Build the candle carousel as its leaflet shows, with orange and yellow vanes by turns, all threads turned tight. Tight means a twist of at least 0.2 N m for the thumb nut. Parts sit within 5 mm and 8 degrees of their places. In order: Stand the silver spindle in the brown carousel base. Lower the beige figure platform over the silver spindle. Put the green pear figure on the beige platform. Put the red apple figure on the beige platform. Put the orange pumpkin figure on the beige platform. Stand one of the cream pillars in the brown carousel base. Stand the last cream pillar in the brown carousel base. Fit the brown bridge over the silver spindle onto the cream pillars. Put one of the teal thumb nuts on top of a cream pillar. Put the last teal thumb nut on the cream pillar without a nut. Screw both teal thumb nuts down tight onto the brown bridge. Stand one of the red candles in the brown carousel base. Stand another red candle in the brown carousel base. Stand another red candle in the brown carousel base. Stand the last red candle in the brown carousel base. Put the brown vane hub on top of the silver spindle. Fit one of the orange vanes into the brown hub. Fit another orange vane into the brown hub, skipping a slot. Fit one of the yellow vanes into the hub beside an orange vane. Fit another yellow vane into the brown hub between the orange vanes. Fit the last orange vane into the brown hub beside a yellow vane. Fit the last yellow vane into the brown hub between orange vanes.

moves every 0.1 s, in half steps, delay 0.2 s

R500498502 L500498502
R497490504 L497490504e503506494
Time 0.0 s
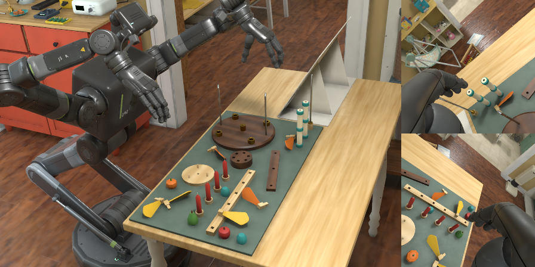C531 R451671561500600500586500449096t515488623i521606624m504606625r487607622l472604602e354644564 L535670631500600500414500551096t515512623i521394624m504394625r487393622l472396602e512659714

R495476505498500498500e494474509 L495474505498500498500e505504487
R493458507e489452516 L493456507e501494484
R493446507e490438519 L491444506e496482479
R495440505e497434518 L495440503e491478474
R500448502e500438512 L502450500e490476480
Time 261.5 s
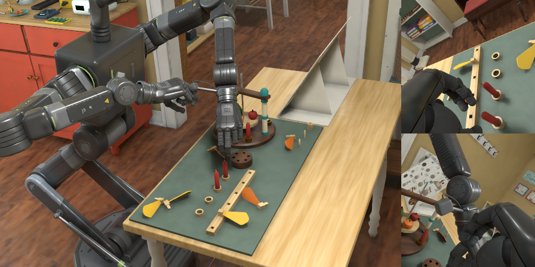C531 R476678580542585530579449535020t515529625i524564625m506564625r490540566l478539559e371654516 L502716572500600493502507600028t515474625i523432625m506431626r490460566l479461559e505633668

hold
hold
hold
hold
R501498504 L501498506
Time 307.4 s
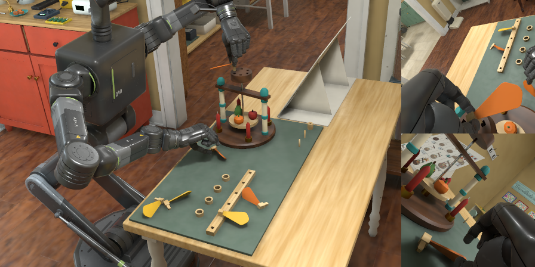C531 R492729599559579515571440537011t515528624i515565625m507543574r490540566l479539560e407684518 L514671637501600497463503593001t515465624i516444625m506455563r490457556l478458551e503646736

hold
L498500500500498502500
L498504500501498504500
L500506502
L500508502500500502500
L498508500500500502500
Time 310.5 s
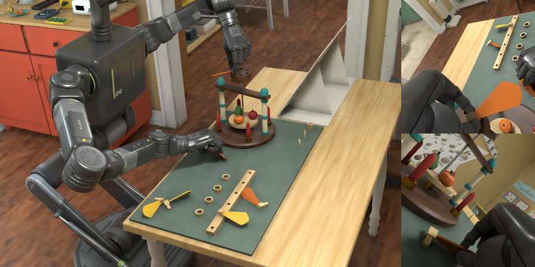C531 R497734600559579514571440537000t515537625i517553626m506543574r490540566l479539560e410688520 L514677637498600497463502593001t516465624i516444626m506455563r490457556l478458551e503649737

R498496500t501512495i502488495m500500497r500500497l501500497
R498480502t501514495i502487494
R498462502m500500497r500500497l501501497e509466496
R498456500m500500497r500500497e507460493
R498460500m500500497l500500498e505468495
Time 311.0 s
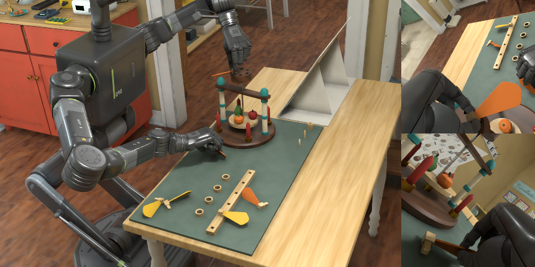C531 R496731600559579514571440537000t515539624i517551625m507543571r490540562l479540556e411685520 L514677637498600497463502593001t516465624i516444626m506455563r490457556l478458551e503649737

R498476500m500500497r500500497l500500498e502484498
Re502494500
Rm500500497r500501497l500501498
hold
Rt503515495i502485494m500500497l500501498 Lt501489497i502511496
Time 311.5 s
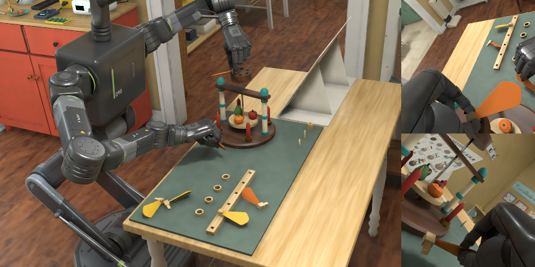C531 R496726600559579514571440537000t515539624i517551625m507543566r490540558l479540553e411681519 L514677637498600497463502593001t516465624i516444626m506455563r490457556l478458551e503649737

Rt503520492i503481491m500501498r499501499 Lt500496499i500504499
Rt504520492i504480491 Lt500501500i500499500
Rt504520491i504479490m500501499r500501499 Lt500501500i500499500
Rr500502499 Lt500502500i500498500
Lt501502500i500498500
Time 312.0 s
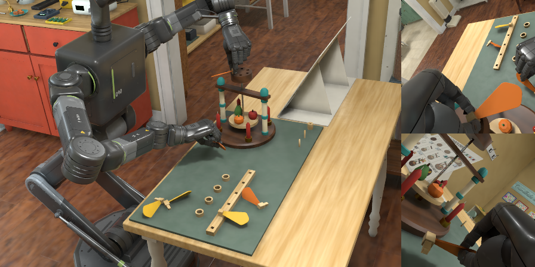C531 R496726600559579514571440537000t515539624i517551625m507544563r490542557l478541552e411681519 L514677637498600497463502593004t515467624i516442626m506455563r490457556l478458551e503649737

Lt500503500i499497500
Lt500502500i499496500m500500502r500501502l500501501
R498494500 L496494501t499500500m500502504r500502504l501502503
R502480500504498501500 L498478502m500501508r500501503l501502506
R504464501510492502500 L498462502t500501500i500498500m500500505r500501506l500500504
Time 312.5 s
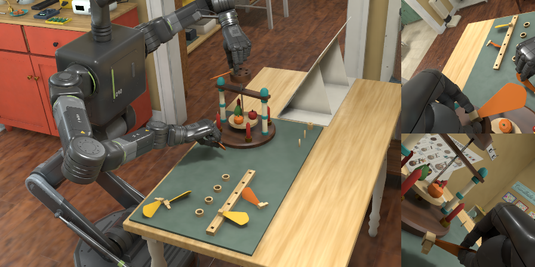C531 R496725600559579514571440537000t515540623i517551625m507545563r490543556l478541551e411680519 L514677637498600497463502593008t515470624i515438626m506456565r490458558l478459552e503649737

R506446501518484501500 L498454500496504501500t500503500i500496499m500500503l500500502e496484499
R510434500526478501500 L494452497491508504500m500500502r500500504l500500502e496488501
R510428500535472498500 L486452487482518511500m500500502r500500502
R511430498541468498500 L478458476473528515500m500500502r500500502
R511436498544468496500 L472468466464534516500m500500502l501500501
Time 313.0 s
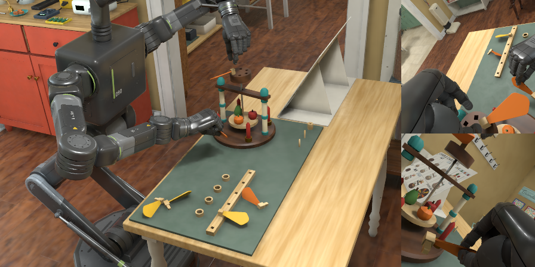C531 R499713601555576534567435536000t515540623i517551625m507545563r490543556l478541551e408676517 L513667636495600492467506594012t515472624i515434625m506456571r490459564l478460557e502646737

R511436498544468492500 L465478461456538516500m500500502
R511438498545470488500 L463488460453540513500
R510440500547472487500 L463494458451538511500l500501501
R510438502547474487500 L462504456453534509500
R510434502546476484500 L463514458458528506500e513554484
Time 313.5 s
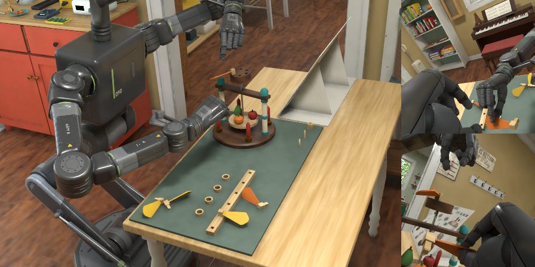C531 R501695602543551574553419525000t515540623i517551625m507545563r490543556l478541551e403692519 L504661626475589463496538593013t515472624i515433625m506456574r490459565l479460559e504655737

R511434504541482485500 L469520468471518503500
R509436506537486487500 L480520478481510503500
R507446505526490491500 L488510488489506502500
R505460505516494493500
R502476502509498496500
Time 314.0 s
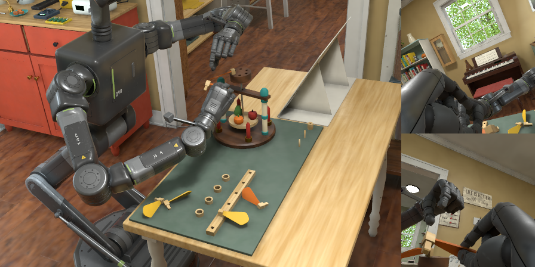C531 R504677604532515594540408501000t515540623i517551625m507545563r490543556l478541551e410708529 L497664616463575445511562578013t515472624i515433625m506456574r490459566l478461559e507667733

hold
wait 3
R498498502
hold
R498498502
hold
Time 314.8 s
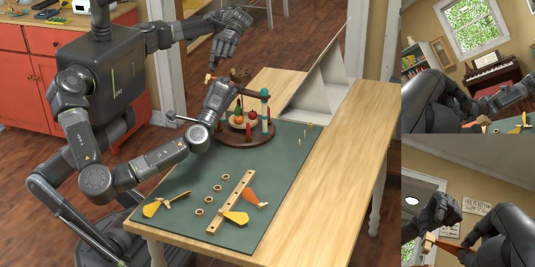C531 R505673604531509595538408497000t515540623i517551625m507545563r490543556l478541551e413710531 L497664616463574445511563577013t515472624i515433625m506456574r490459566l478461559e508668733

hold
L493508495498502500500
Rt505520492 L490520490496502501500
L488524486
L488520486t500497500i500501500
L490512490t500495500i500503500
L495504495498500500500
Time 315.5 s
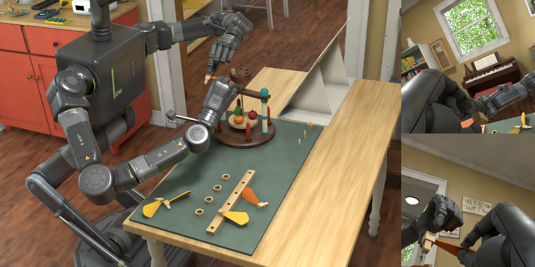C531 R505673604531509595538408497000t515539623i517551625m507545563r490543556l478541551e413710531 L495668614461573444511564576013t515472624i515433625m506456574r490459566l478461559e508671731

Lt500496500i500504500
L498496502500500500500t500496500i500504500
Lt500496500i500504500
Lt500496500i500504500
Lt500496500i501504500
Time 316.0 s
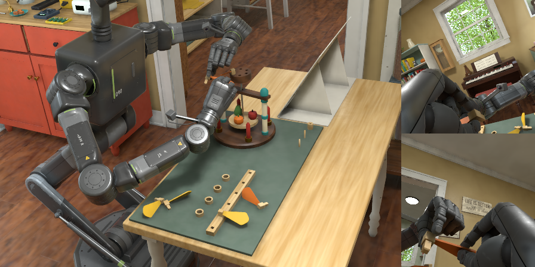C531 R505673604531509595538408497000t515539624i517551625m507545563r490543556l478541551e413710531 L494670613461573443511565575004t515466624i515437625m506456574r490459566l478461559e508672731

L498498500t500498499i500501499
Lt501493498i501506498m500500499r500500499l501500499
Lt501488495i502511496m500500497r500500497l501500497
Rt504516494i503484493 Lt501486495i502513496
Rt501505498i501495498 Lm500500497r500500497l501499497
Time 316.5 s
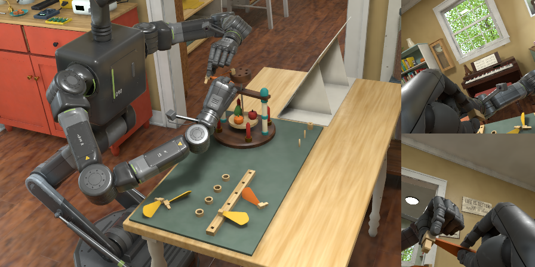C531 R505673604531509595538408497000t515539624i517551625m507545563r490543556l478541551e413710531 L494670613461573443511565575000t515463624i516440625m506456573r490459565l479461559e508672731

Rt500499500i500501500 Lm500500497r500500497
Rt500499500i500501500 Lm500500497l500499498
Rt500499500i500502500 Lm500500497r500500497l500500498
Rt500498500i500502500
Rt500494500i499507500m500500502r500499501l500499501 Lm500500497r500499497l500499498
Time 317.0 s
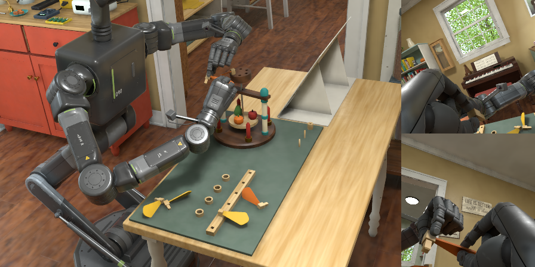C531 R505673604531509595538408497000t515537624i517553625m507545563r490543556l478541551e413710531 L494669613461573443511565575000t515463624i516441625m507456569r490459561l479460555e508672731

Rt500493500i499508500r500500503l500499504
R496498497t500496500m500499507r500499504l500499503 Lm500500497l500499498
R491496482m500499504r500497504l501498504 Lm500500497r500499498l500499499
R485496462t500498500i499504500m500498505r500498505l501498503
R479498449496498497500t500494501i499506500m500499504r500500504l501499503
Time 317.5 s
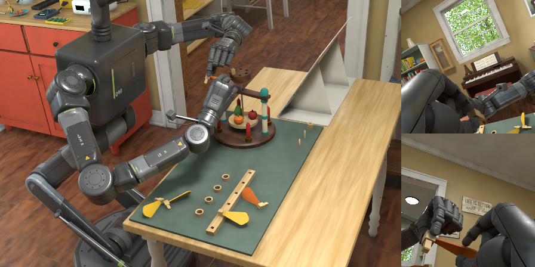C531 R504673604530509595538408497007t515531624i516562625m507544568r490542560l478540555e412709531 L494669613461573443511565575000t515463624i516441625m507456564r490459557l478459552e508672731

R474504442491498494500r500501503 L500498500
R466520432482498488500m500500502r500500502l500500502 L510496510503502494500
R457536427475496483500t500499500m499501502r500500502 L525492521508506489500
R454546430468494478500 L539488532514510478500
R453550434462492474500r500500501 L548486538522516470500e506458489
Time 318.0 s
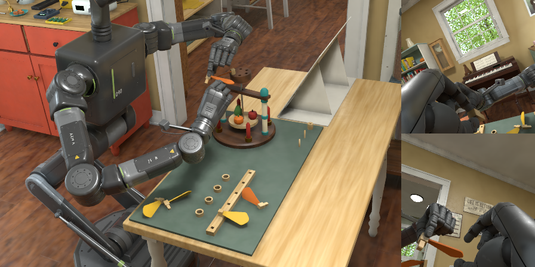C531 R498676588530516594533406506015t515525625i515568625m507543573r490541565l479538559e403704524 L496669614463575445514563576000t515463624i516441625m507456563r490458556l478458551e508671731

R457550439460488474500m500500501l500501500 L551484540529520463500e511448476
R456550441458486474500 L553486541534524460500
R457550445456484475500 L554490539536526462500
R459548447456482475500 L552494538537526464500
R459550447456480475500 L551500540535524466500
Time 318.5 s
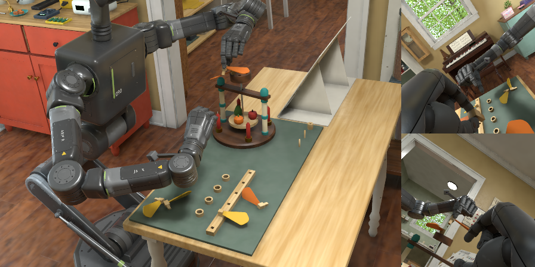C531 R487690572529538588511408537015t515526624i515568625m506543574r490541566l478539559e398698521 L509667624479592467540539583000t515462624i516441625m507456563r490458556l478458551e510662727

R459552447455476477500 L550508538532522471500
R459552449457474480500 L537516529524516482500
R461554450459474480500 L523520519514508488500e502492488
R461558450461474482500 L508514510507504493500e501496496
R458564451462474485500 Le500498498
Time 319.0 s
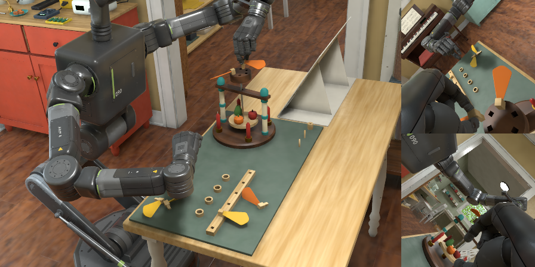C531 R475706556525566570480432571015t515526624i515568625m506543574r490541566l478539559e397692518 L524670635500600498562501578000t515462624i516441625m507456563r490458556l478458551e513653716

R460566456468476488500
R466564463473480491500
R479556480481486494500
R491544496488492498500 L500498502
R495522503
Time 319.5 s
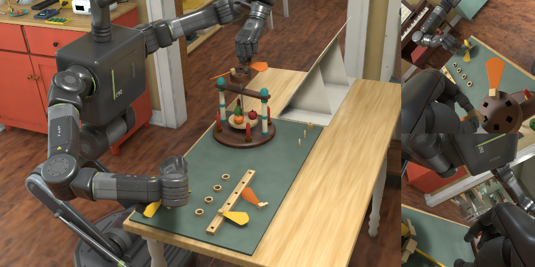C531 R465724543522582554457459580015t515526624i515568625m506543574r490541566l478539559e396692518 L524671636503600500563498577000t515462624i516441625m507456563r490458556l478458551e513653716

hold
R500498502
hold
Lt502488496m500499500r499499500
hold
R500496502
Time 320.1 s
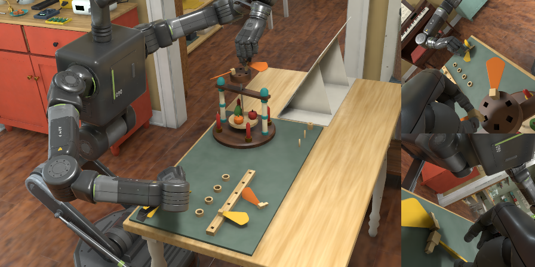C531 R465729543521583551455461581015t515526624i515568625m506543574r490541566l478539559e396693518 L524671636503600500563498577000t515462624i516441625m507456563r490458556l478458551e513653716

L500500502
hold
hold
hold
L497500504496500499500
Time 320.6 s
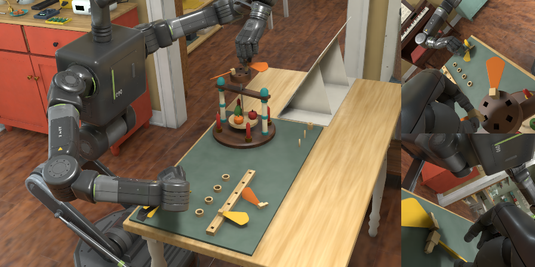C531 R465729543521583551455461581015t515526624i515568625m506543574r490541566l478539559e396693518 L525671636503600500563498577000t515463624i516441625m507455563r490457556l478458551e513653716

L495504503494502499500
L495506503494502497500
L498508502496502497500
L498510502
R500498502 L498512502
hold
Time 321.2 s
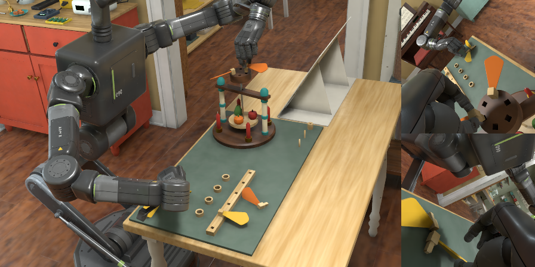C531 R465729543521583551455461581015t515526624i515568625m506543574r490541566l478539559e396693518 L524673636504600496564500577000t515463624i516441625m507455563r490457556l478458551e513655718

hold
hold
R500510510 L500504502
R503522519t500503500i500497500 L500510502
R506528522t500505500i500495500 L498512502
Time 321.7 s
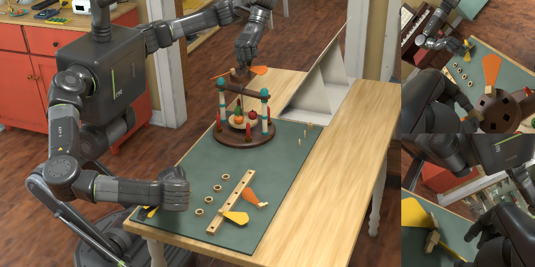C531 R465729543521583551455461581015t515526624i515568625m506543574r490541566l478539559e397693518 L524674636504600496564500577000t515463624i516441625m507455563r490457556l478458551e513656719

R506524520t500505500i500495500 L498510502
R504514513t500505500i500494500
Rt500505500i501494500
Rt500505500i501494500
Rt500505500i501494500
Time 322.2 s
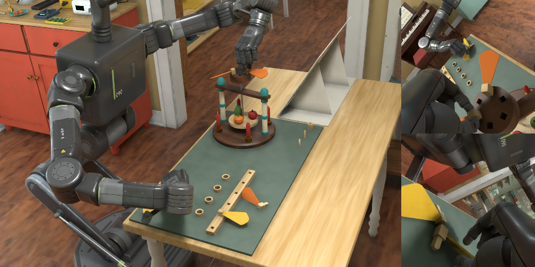C531 R467735547521583552455461581004t515533625i515561626m506543574r490541566l478539559e398696519 L524677636504600496564500577000t515463624i516441625m507455563r490457556l478458551e513657719

Rt500505500i500494500
Rt500505500i500494500
Rt500505500
Rt500503499i501496499
Rt501508497i502490497m500500498r500500498l501500499
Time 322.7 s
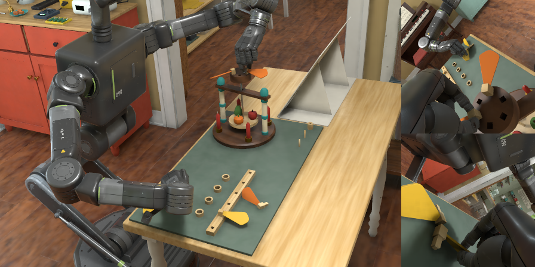C531 R467735547521583552455461581000t515539625i516554626m506543574r490541566l478539559e398696519 L524677636504600496564500577000t515463624i516441625m507455563r490457556l478458551e513657719

Rt502513495i503485494m500500497r500500497l501500497
Rt501514494i502484493m500500497r500500497
Rm500500497r500500497l501500497
Ri503486494m500500497r500500497
R498496502t502513495m500500497r500500497l500500498
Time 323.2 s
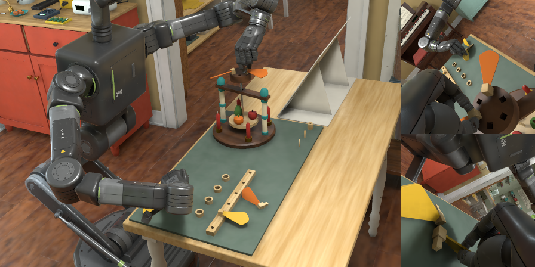C531 R467735547521583552455461581000t515540624i516552626m506543571r490540563l479539556e398696519 L524677636504600496564500577000t515463624i516441625m507455563r490457556l478458551e513657719

R498480502m500500497r500500497l500500498
R498464500
R500456500m500500497r500501497l500501498
R500460502
R500474502m500500497l500501498
